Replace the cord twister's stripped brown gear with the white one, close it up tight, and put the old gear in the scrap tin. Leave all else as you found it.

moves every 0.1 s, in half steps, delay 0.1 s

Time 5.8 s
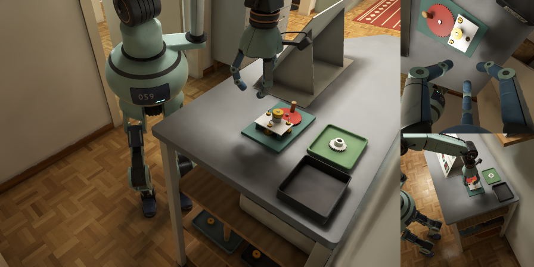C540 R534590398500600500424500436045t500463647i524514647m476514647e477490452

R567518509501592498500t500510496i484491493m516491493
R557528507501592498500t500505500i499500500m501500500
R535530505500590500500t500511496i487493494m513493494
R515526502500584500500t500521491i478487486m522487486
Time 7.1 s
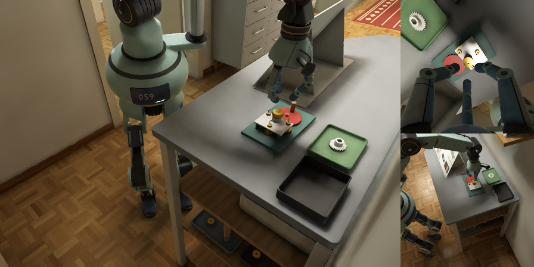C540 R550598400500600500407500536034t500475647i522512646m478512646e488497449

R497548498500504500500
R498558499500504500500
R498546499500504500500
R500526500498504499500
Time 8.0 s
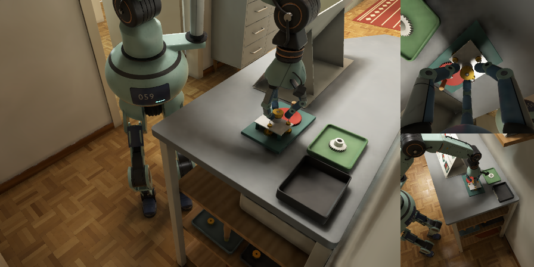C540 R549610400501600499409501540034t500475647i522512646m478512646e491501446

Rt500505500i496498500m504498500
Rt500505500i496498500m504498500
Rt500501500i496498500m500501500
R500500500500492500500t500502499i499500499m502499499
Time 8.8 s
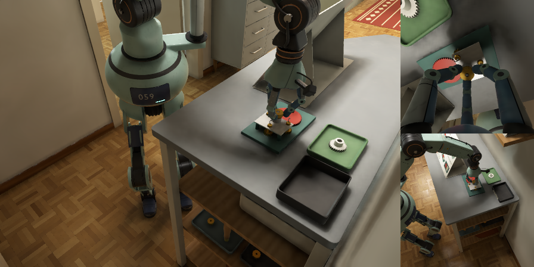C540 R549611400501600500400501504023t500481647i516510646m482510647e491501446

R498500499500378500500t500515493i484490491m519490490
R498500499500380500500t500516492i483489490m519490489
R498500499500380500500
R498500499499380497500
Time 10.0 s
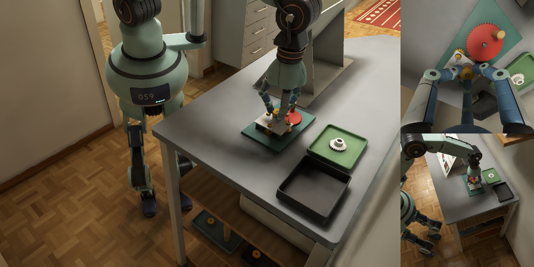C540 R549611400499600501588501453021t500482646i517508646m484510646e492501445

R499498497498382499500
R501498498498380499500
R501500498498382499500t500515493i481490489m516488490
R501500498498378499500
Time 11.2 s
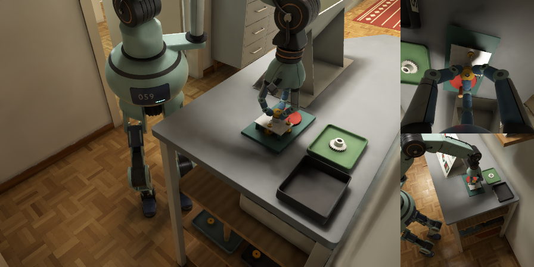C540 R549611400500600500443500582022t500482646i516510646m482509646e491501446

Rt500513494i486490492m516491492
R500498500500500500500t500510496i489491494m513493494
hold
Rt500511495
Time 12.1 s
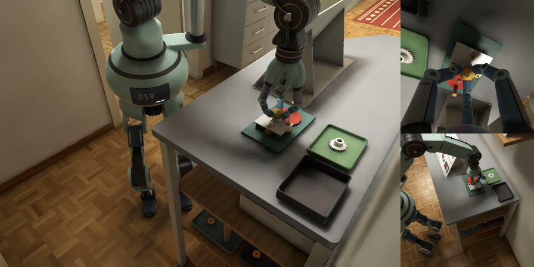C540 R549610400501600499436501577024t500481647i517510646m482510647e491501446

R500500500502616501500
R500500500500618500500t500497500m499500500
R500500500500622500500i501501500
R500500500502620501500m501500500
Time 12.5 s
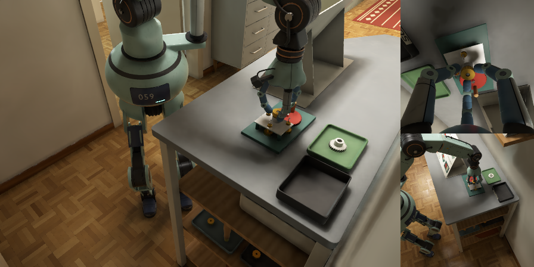C540 R549610400500600499510501600032t500477647i520512646m478512647e491501446

R500502500502620501500i501500500
R500502500502620501500i501500500
R500500500502620501500
R500500500502620501500
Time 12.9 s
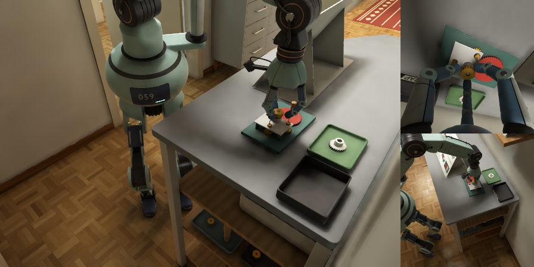C540 R549610400499600500584501554032t500476647i521512646m479512647e491501446

R500500500500620500500
R500500500500620500500
R500500500502618501500
R500500500502622501500
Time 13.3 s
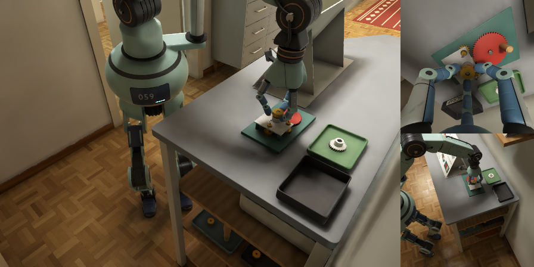C540 R549610400499600500595501468033t500476647i521512646m479512647e491501445

R500500500500618500500
R500500500500620500500
R500500500500618500500
R500500500500620500500
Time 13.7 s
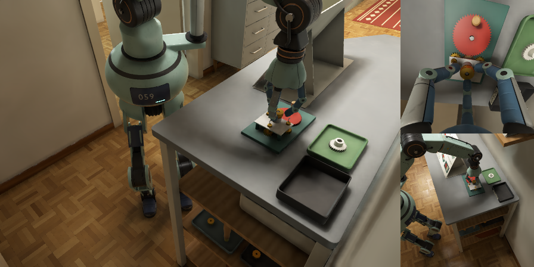C540 R549610400500600501522501403033t500476647i521512646m479512647e491501445

R500500500500620500500
R500500500502620501500
R500500500502620501500
R500500500500620500500
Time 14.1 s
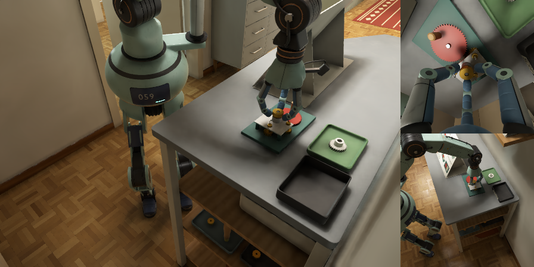C540 R549610400500600501447501415033t500476647i521512646m479512647e491501445

R500500500500622500500
R499500502500622500500
R500500500500618500500
R500500500500612500500
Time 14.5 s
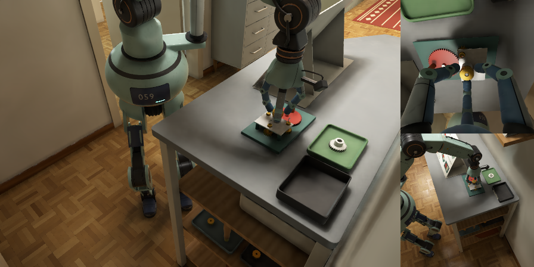C540 R549610400501600500401501489033t500476647i521512646m479512647e491501445

R500500500500572500500
hold
hold
hold
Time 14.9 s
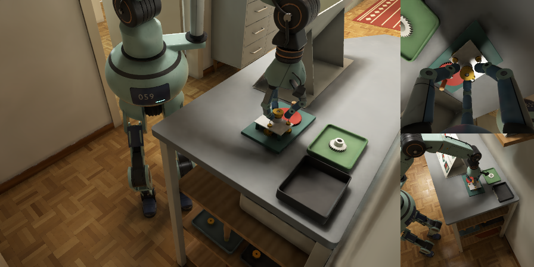C540 R549610400501600499409501542033t500476647i521512646m479512647e491501446

Rt500505500i496498500m505497500
R500502500
Rt500505500i496498500m505497500
Rt500505500i496498500m501500500
Rt500500499i496497500
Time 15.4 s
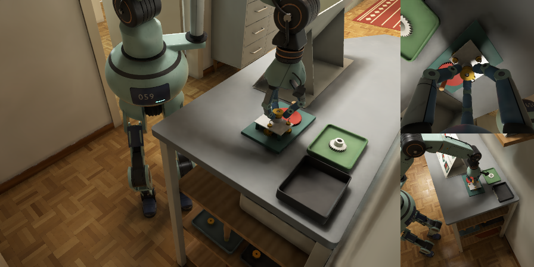C540 R549611400501600499409501541025t500480647i518510647m482510647e491501446

R500502500500490500500t500503498i497498498m506497497
R500502500500450500500t500508496i491495495m512493494
R500500500500406500500t500511496i489494494m514491493
R501500498500384500500t500511496i489493494m514492493
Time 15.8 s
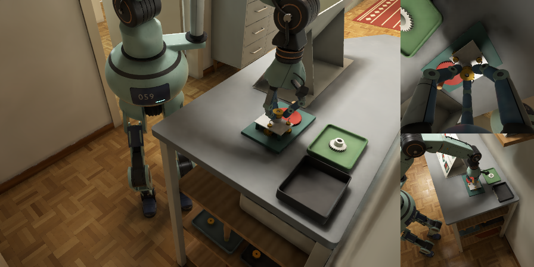C540 R549611400501600500403501526023t500481646i516510646m482510647e491501446

R500500500500378500500t500512495i487492493m516492492
R498500499498382499500t500513494i486491492m518491491
R498500499498378499500i486490492
R498498499500380500500
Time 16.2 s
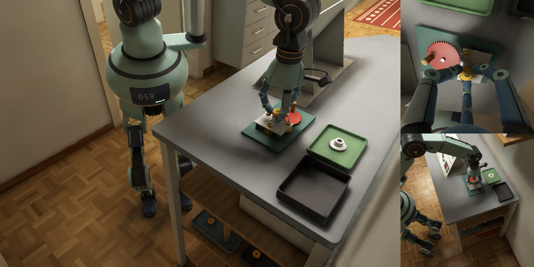C540 R549611400501600500419501442022t500481646i516510646m483509646e491501445

R499500497500382500500i485491492
R499500497500382500500
R498498499500378500500
R498500499500380500500
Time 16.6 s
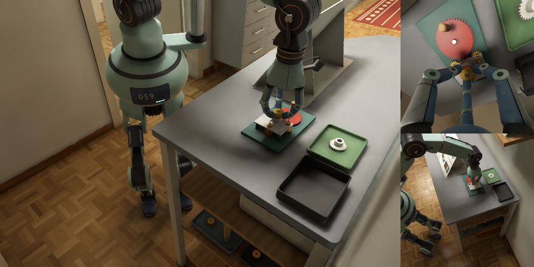C540 R549611400500600501495501400022t500481647i516509646m484509646e491501445

R499500497498380499500
R499498497498382499500
R498498499500382500500
R501500498500380500500
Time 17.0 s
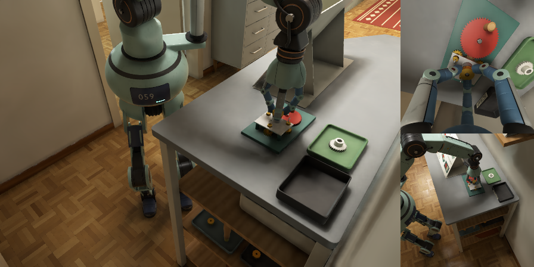C540 R549611400500600500575501434022t500481646i517509646m484510646e492501445

R501500498498380499500i483491491m515490492
R499498497498380499500
R499500497500378500500
R499500497500382500500
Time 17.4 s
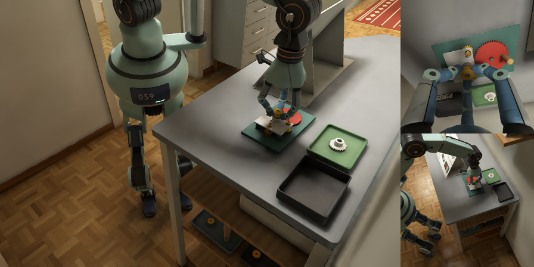C540 R549611400499600500596501528022t500481646i517509646m484510647e492501445

R499500497498380499500
R501500498498380499500
R501500498498380499500
R501500498498380499500
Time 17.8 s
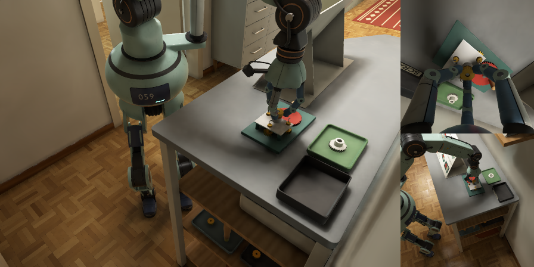C540 R549611400500600500547501588022t500482646i516510646m484510647e491501446

R501498498498380499500
R501500498498380499500
R501500498498388499500
R500500500500430500500
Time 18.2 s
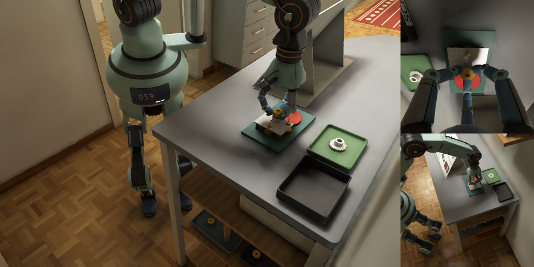C540 R549611400501600499460501592022t500482646i516510646m483510647e491501446

hold
Rt500511495i487491492m514491492
Rt500509496i490492494m512492494
Rt500507498i492494496m509494496
Rt500502499i497498499m503498499
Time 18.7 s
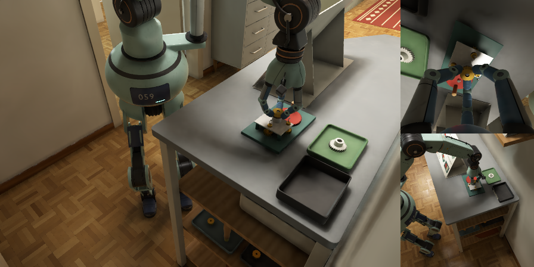C540 R549610400501600500434501575022t500482646i516510646m483510647e491501446

R501500498500510500500t500499500i501501500m499501500
R501500498500552500500t500497500i502502500m498502500
R500500500500594500500t500496500i503502500m496502500
R500500500500616500500
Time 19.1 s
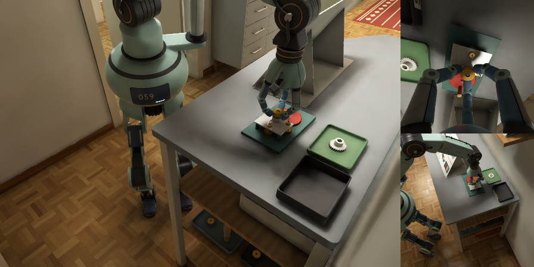C540 R549610400501600499456501590027t500479647i518511647m481512647e491501446

R500500500502620501500i502501500
R500500500502620501500
R500500500501620503500t500499500m500500499
R500500500502620501500i501500500
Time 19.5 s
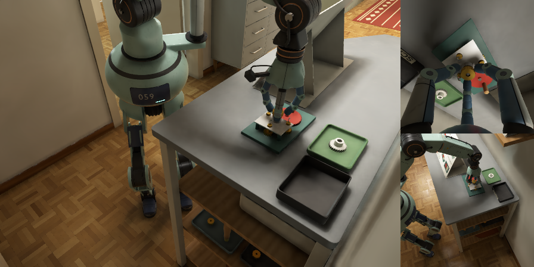C540 R549610400500600499543501590032t500477647i520512647m478513647e491501446

R500500500500620500500
R500500500500620500500
R500500500502620501500
R500500500502620501500
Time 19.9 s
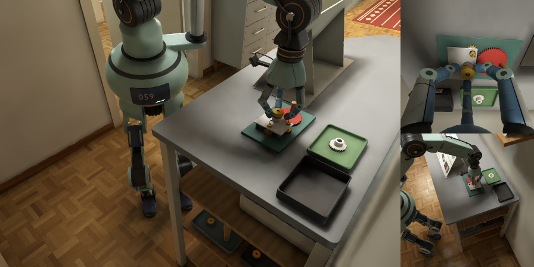C540 R549610400499600500597501523033t500476647i521512647m479512646e491501446

R500500500502622501500
R500500500500618500500
R500500500500618500500
R500500500500620500500
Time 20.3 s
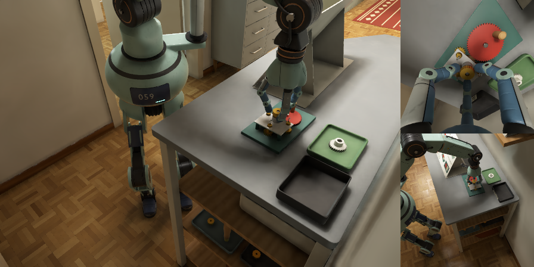C540 R549610400499600500578501438033t500476647i521512647m479512646e492501445

R500500500500620500500
R500500500502618501500
R500500500503618499500
R500500500500618500500
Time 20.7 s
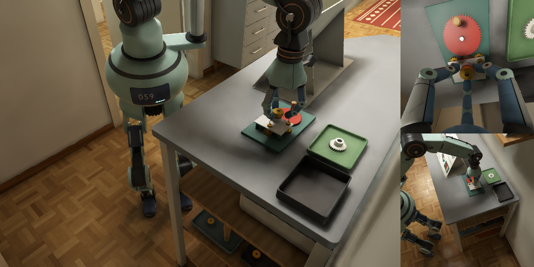C540 R549610400500600501499501400033t500476647i521512647m479512646e491501445

R498500499500618500500
R500500500500620500500
R500500500500620500500
R500500500502620501500
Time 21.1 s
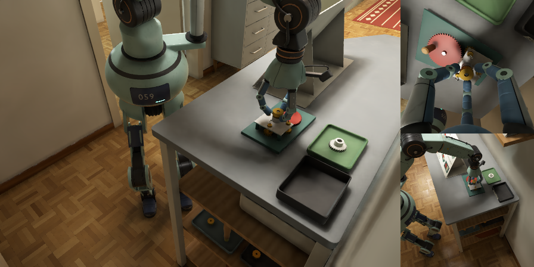C540 R549610400501600500422501437033t500476647i521512647m479512646e491501445

R500500500502620501500
R500500500500622500500
R499500502500610500500
R499500502500572500500
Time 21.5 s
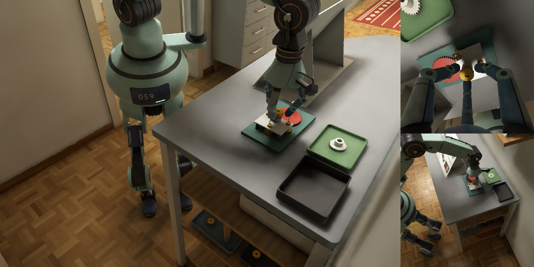C540 R549610400501600500405501531033t500476647i521512647m479512646e491501446

hold
hold
hold
Rt500505500i496497500m504498500
hold
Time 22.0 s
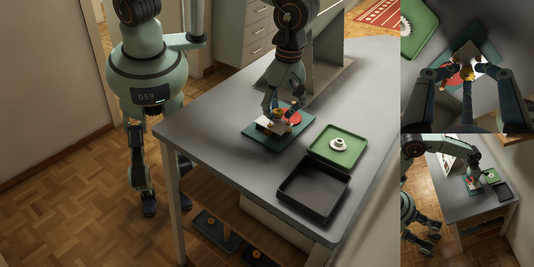C540 R549610400501600499409501541033t500476647i521512647m479512646e491501446

Rt500505500i495497500m504498500
Rt500501500i495497500m504497500
Ri495497500m500499500
R500500500500490500500t500506498i494497497m506496497
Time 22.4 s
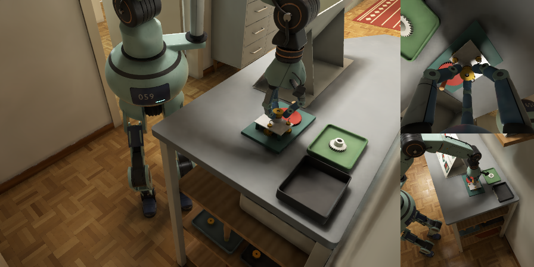C540 R549610400501600499409501541025t500479647i517509648m482510647e491500446

R501500498500448500500t500511496i489494494m512493494
R501500498500406500500t500511495i489494493m513494494
R500500500500384500500i489492493m514494493
R500500500500382500500t500511495i488491493m515493493
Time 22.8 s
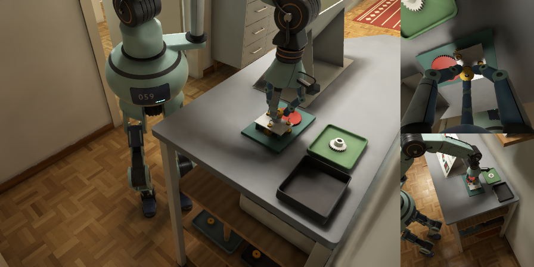C540 R549610400501600500400501494022t500481647i515510646m482510647e491501446

R500500500498380499500t500512494i487490492m517492491
R498500499498380499500t500513494i486490491
R498498499500382500500
R498498499500380500500
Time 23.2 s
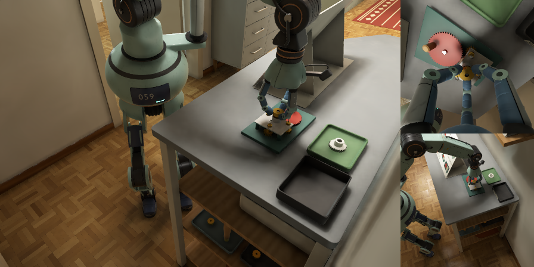C540 R549610400501600500442501418022t500481647i516509646m483509646e491501445

R498500499500378500500
R498498499498378499500
R498498499498380499500
R498500499500382500500
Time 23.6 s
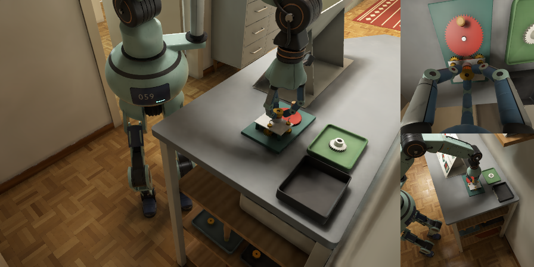C540 R549610400500600501528501404022t500481647i516508646m484510646e491501445

R499498497500380500500
R499498497500380500500i484491491m514491493
R499498497498382499500
R499498497498382499500
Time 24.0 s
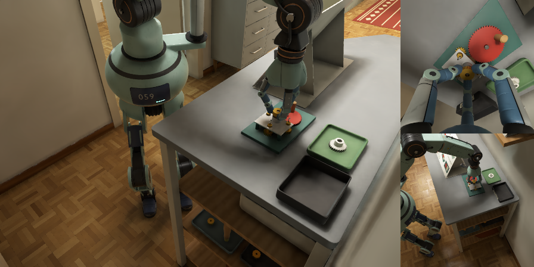C540 R549610400499600501593501463022t500481646i517508646m484510646e492501445

R499498497498380499500
R499500497498380499500
R499500497498380499500
R501498498500380500500
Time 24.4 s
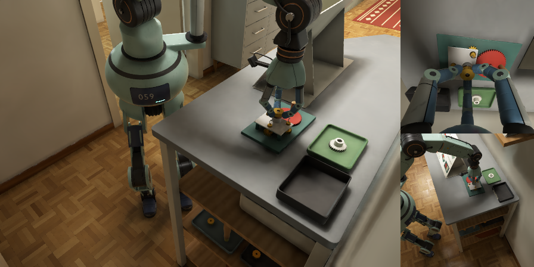C540 R549610400500600500587501549022t500482646i517509646m484510646e491501446

R501498498500380500500
R501500498498380499500
R501498498498380499500
R501498498498382499500
